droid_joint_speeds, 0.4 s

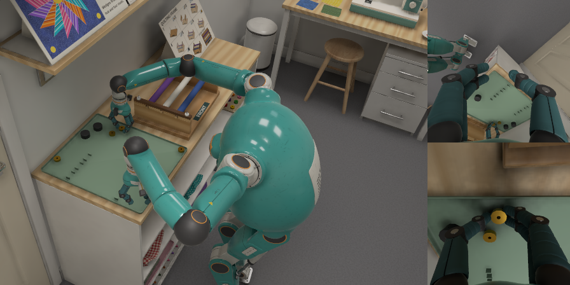R joints 98 42 -75 63 -92 83 49, 619 -153 21, 1 0 -100, -99 13 -1, 21, tips 0 -21 146, 12 16 147, -12 18 147. L joints 125 108 -87 128 -67 93 76, 350 341 217, 0 0 -100, 87 50 0, 34, tips 0 26 146, 12 -25 147, -12 -25 147. Torso joints 431. Base. Camera -13 1206 1403, 11 -71 -70, -97 -24 8

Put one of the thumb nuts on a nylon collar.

[0.01, 0.00, 0.00, 0.00, 0.01, 0.01, 0.00, 0.97, 0.000, 0.016, -0.007, 0.000, -0.010, -0.006, 0.000, -0.011, -0.005, -0.02, 0.00, -0.01, -0.01, -0.02, -0.02, -0.02, 0.73, 0.000, 0.000, 0.000, 0.000, 0.000, 0.000, 0.000, 0.000, 0.000, 0.000, 0.000, 0.000, 0.000]
